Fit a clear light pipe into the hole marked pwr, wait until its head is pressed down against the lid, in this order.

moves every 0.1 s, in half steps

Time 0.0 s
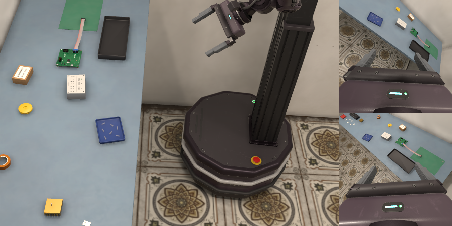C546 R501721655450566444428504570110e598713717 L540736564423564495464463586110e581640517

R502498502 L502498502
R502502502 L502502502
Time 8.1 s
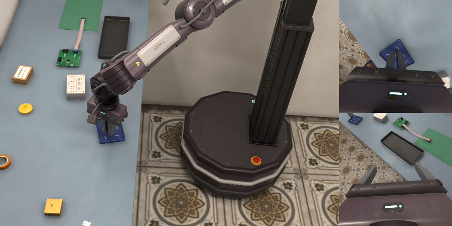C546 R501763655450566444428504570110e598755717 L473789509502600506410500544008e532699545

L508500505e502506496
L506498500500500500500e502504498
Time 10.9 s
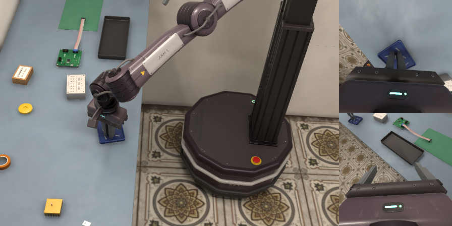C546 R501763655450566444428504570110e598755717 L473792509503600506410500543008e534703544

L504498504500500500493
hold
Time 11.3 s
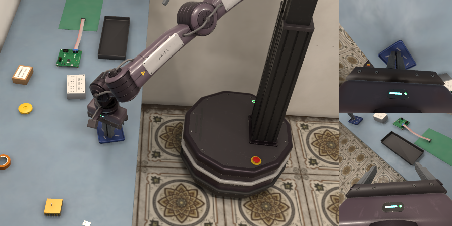C546 R501763655450566444428504570110e598755717 L473792509503600506410500543003e534703544

hold
hold
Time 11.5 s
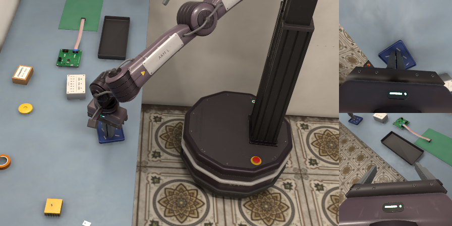C546 R501763655450566444428504570110e598755717 L473792509503600506410500543003e534703544

hold
L504494504
L504492504
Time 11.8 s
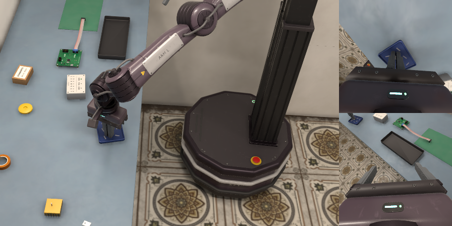C546 R501763655450566444428504570110e598755717 L473792509503600507410500543003e534703544

L504490502e506508496
L506490502
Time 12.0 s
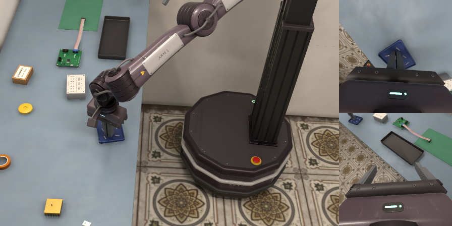C546 R501763655450566444428504570110e598755717 L473792509503600507410500543003e535704544

hold
hold
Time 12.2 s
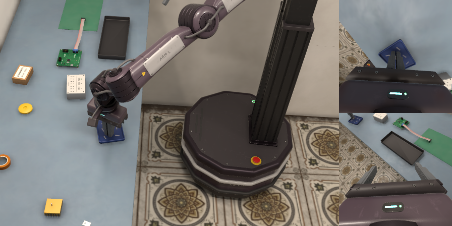C546 R501762655450566444428504570110e598755717 L473791509503600507410500543003e535704543

hold
hold
L502490504498508502500
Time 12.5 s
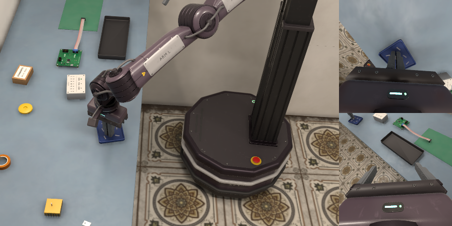C546 R501763655450566444428504570110e598755717 L473791509503600507410500543003e535704543

L500482506494514504500
L499474512492520505500e524534494
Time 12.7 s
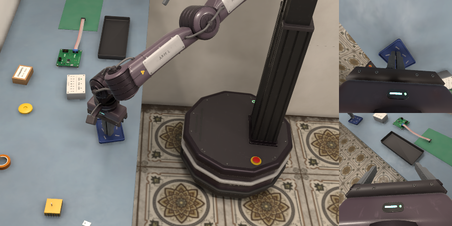C546 R501763655450566444428504570110e598755717 L473790509502600504412500548003e537706543

L498470522490524505500
L494474530491524507500e524546506
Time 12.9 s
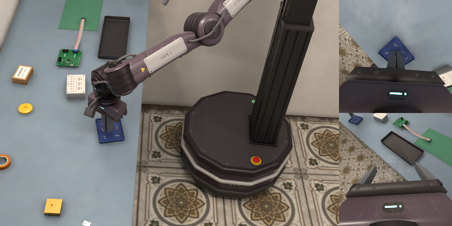C546 R501763655450566444428504570110e598755717 L472787511500600500417500556003e541711542

L490478529491520507500e516558523
L486480527491518507500e509570547
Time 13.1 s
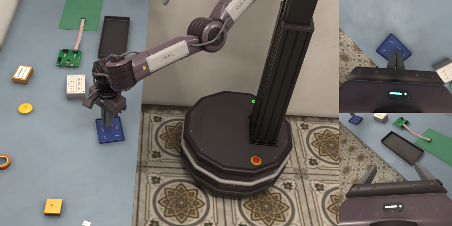C546 R501763655450566444428504570110e598755717 L471784514497600497422499563003e543717544

L496484524489516507500e506576565
L502484534487518509500e511576573
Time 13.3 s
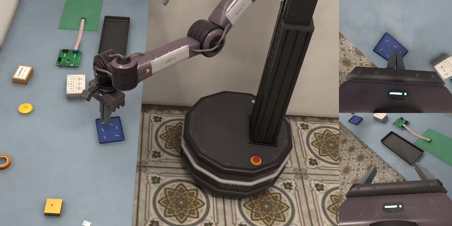C546 R501763655450566444428504570110e598755717 L469783517493600494426499568003e544725551

L497480548485524513500e515568571
L490476559485526517500e524558562
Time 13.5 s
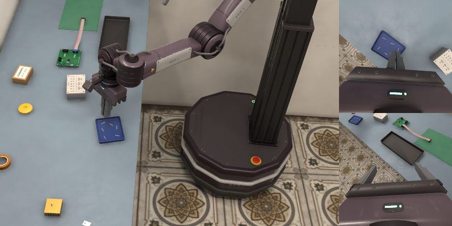C546 R501763655450566444428504570110e598755717 L469781521488599489432500574003e545733559

L485480565485526519500e535552547
L483482569485526519500e548546529
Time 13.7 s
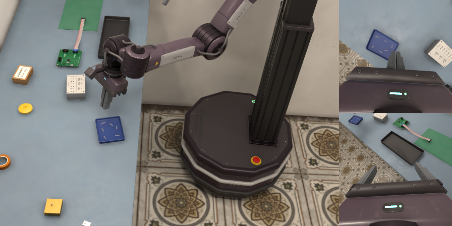C546 R501763655450566444428504569110e598755717 L468779528479597485440500580003e549739564

L483484571484524521500e559540512
L483486571486524523500e571528489
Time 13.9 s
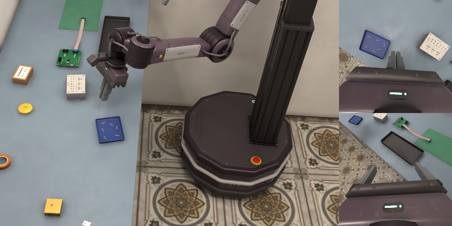C546 R501763655450566444428504569110e598755717 L466777535471594481447501585003e556744566

L485488569488524525500e575514463
L485490567488522527500e578500441
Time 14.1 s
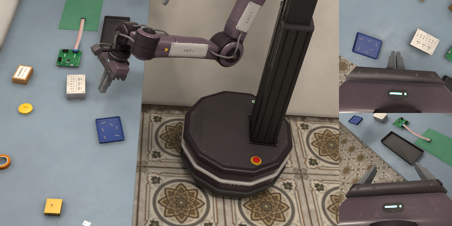C546 R501762655450566444428504570110e598755717 L464776543460590480455501589003e564746563

L485494565488520527500e575486431
L486496563490520529500e567470425
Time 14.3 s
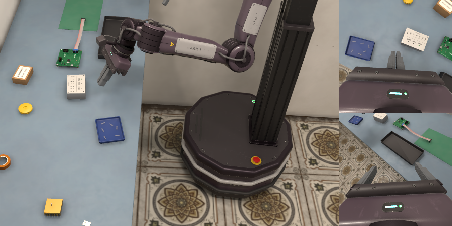C546 R501763655450566444428504570110e598755717 L462775550450584479462501592003e572745556

L488498557490520531500e560458422
L493500548490518533500
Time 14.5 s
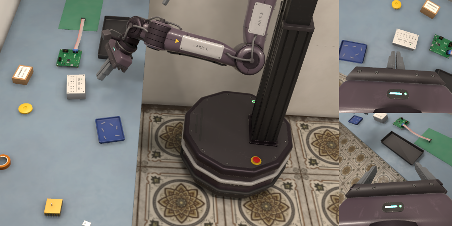C546 R501763655450566444428504570110e598755717 L461775557440577480469500595003e579740548

L495500538492514532500
L498502524492510528500
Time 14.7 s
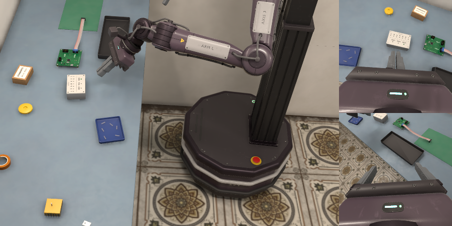C546 R501763655450566444428504570110e598755717 L460776561430569482474500597003e583735540

L499502514494506524500
L500500506495504518500
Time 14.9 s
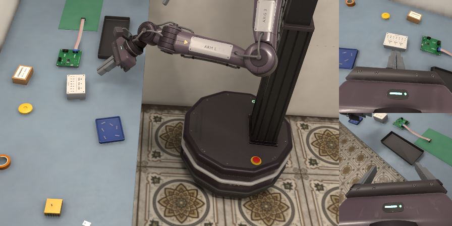C546 R501763655450566444428504570110e598755717 L460776563424562482477500597003e584731537

L502500502497502512500
L502500500498500506500
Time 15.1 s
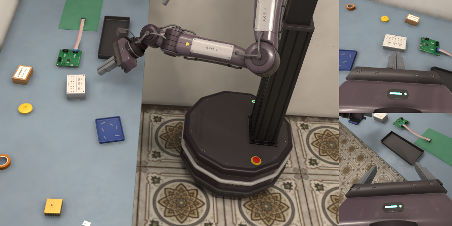C546 R501763655450566444428504570110e598755717 L460776563421558482478500598003e585730535

hold
L502498500500500502500
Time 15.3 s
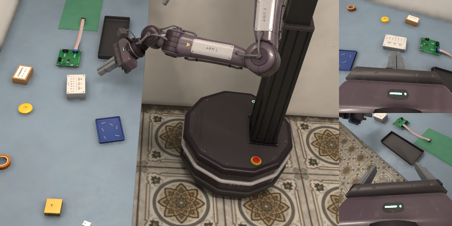C546 R501763655450566444428504570110e598755717 L460777563420558482478500597003e585730535

hold
hold
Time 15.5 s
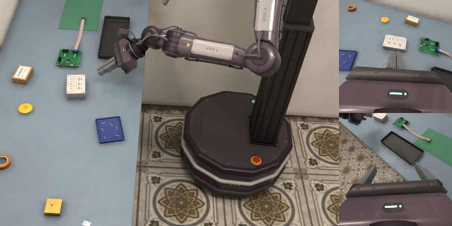C546 R501763655450566444428504570110e598755717 L460777563420557482478500598003e585729535

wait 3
L500498500
hold
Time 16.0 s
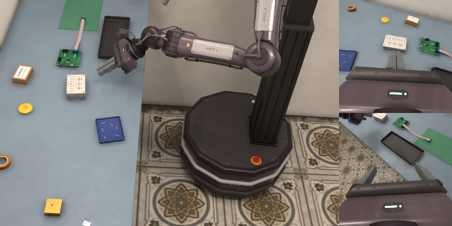C546 R501763655450566444428504570110e598755717 L460777563420557482478500598003e585729535

hold
L490500499498500506500
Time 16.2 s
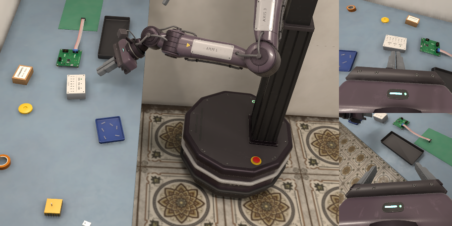C546 R501763655450566444428504570110e598755717 L459777563420557482478500598003e585730535

L478500494497500512500
L468498492495500520500
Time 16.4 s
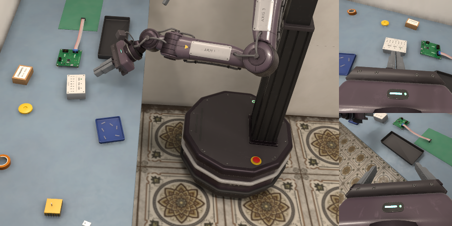C546 R501763655450566444428504570110e598755717 L456777562417552481478500597003e583730536

L463500489494500526500
L461502489494500528500
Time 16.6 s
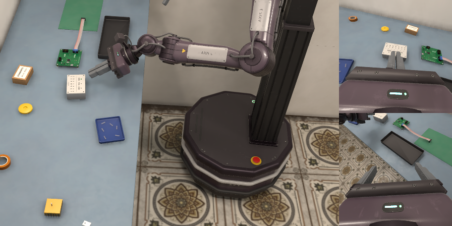C546 R501763655450566444428504570110e598755717 L451777560412543480478500597003e581732537

L463504489492500530500
L468506492492500532500
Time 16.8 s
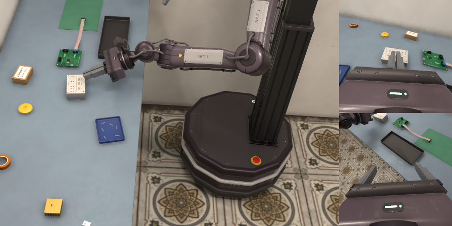C546 R501763655450566444428504570110e598755717 L447778559408532479478500598003e579734540

L476508494492500532500
L488508497492500526500
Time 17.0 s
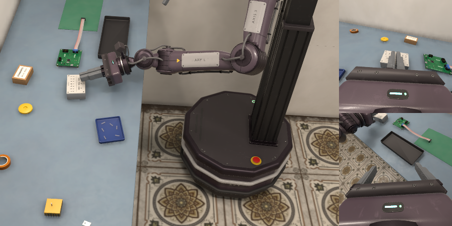C546 R501763655450566444428504570110e598755717 L445779558405521478478500598003e577738544

L496506500495500520500
L500504502497500514500
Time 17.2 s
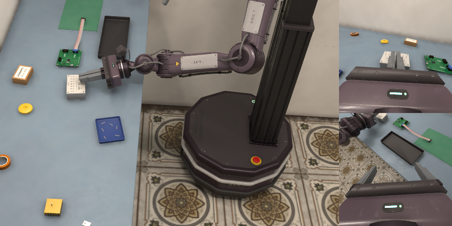C546 R501763655450566444428504570110e598755717 L444780558404515478478500598003e576740547

L500502502497500510500
L502502500
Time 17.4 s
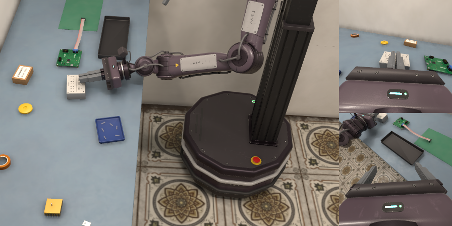C546 R501763655450566444428504570110e598755717 L444781558403512478478501598003e575741549

L502500500500500502500
hold
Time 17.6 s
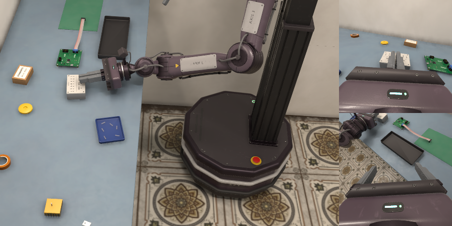C546 R501763655450566444428504570110e598755717 L444781558403511478478500598003e575741549

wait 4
L504500502
L506502504
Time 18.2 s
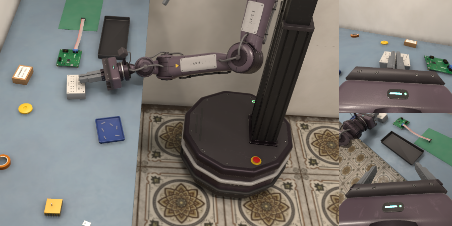C546 R501763655450566444428504570110e598755717 L444781558403511478478500598003e575741549

hold
L504500502
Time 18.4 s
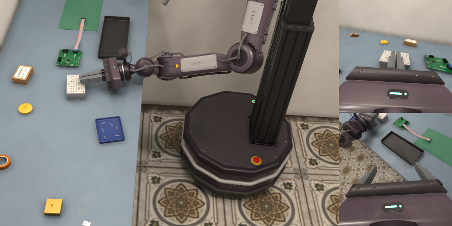C546 R501763655450566444428504570110e598755717 L444781559403511478478500598003e575741549

L502500500
L502500500
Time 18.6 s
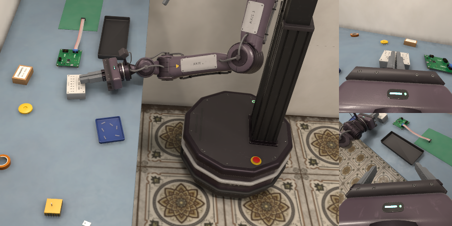C546 R501763655450566444428504570110e598755717 L445782559403511478478500598003e575741549

L502500502
L502500502
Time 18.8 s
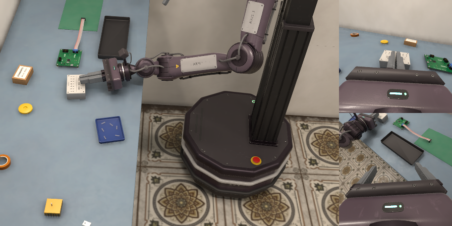C546 R501763655450566444428504570110e598755717 L445782559403511478478500598003e575741549

L502500502
hold
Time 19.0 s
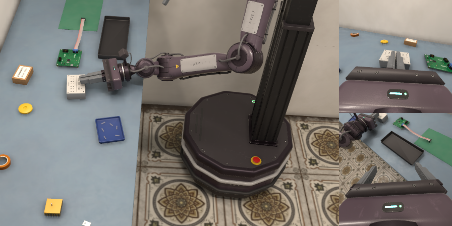C546 R501763655450566444428504570110e598755717 L444782559403511478478500598003e575741550

L502502502
hold
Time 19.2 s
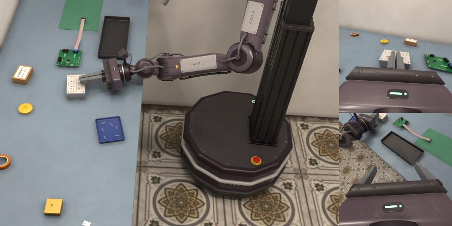C546 R501763655450566444428504570110e598755717 L444783559403511478478500598003e575742550

hold
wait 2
L502500502
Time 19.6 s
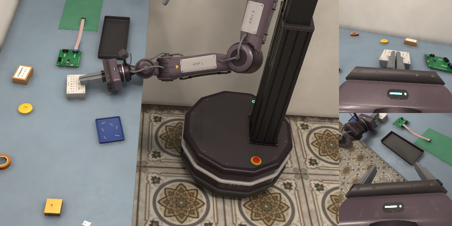C546 R501763655450566444428504570110e598755717 L444783559403511478478500598003e575742550

L502504502
L502504502
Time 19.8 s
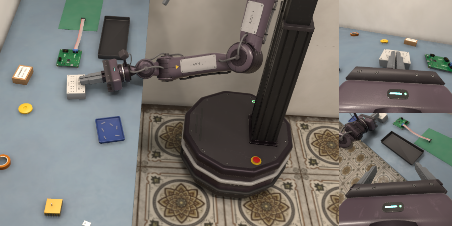C546 R501763655450566444428504570110e598755717 L444783559403511478478500598003e575742550

L502506502
L502508502
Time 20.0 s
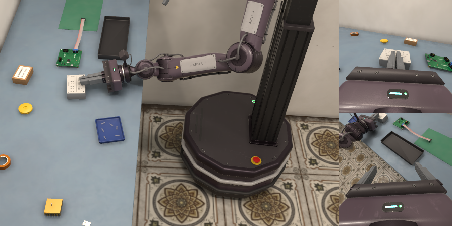C546 R501763655450566444428504570110e598755717 L444783559403510478478500598003e575742551

L502506502
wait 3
L502502502
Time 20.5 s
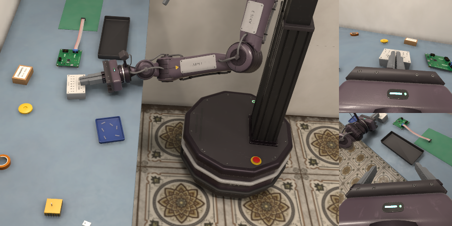C546 R501763655450566444428504570110e598755717 L444784559403510478478500598003e575742551

L502500502500500498510
L502500502500500498506
